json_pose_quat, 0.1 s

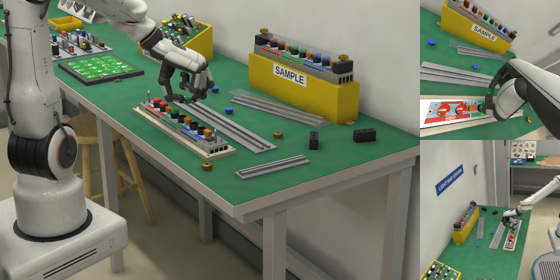R 546 71 67, 3 -2 -100, 75 -66 4, 7, tips 25 46 154, 25 85 156, 9 64 89, -14 60 80, -31 59 72. Base. Camera -604 -1176 688, 64 66 -39, 71 -71 -3
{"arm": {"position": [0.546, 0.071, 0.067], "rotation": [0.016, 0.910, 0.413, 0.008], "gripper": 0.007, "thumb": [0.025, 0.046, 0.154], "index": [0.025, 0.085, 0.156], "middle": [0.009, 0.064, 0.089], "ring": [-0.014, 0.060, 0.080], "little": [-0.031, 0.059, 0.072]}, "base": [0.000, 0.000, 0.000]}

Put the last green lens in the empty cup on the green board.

{"arm": {"position": [0.516, 0.059, 0.065], "rotation": [0.016, 0.877, 0.480, 0.009], "gripper": 0.000, "thumb": [0.026, 0.051, 0.153], "index": [0.026, 0.079, 0.154], "ring": [-0.015, 0.062, 0.079]}}
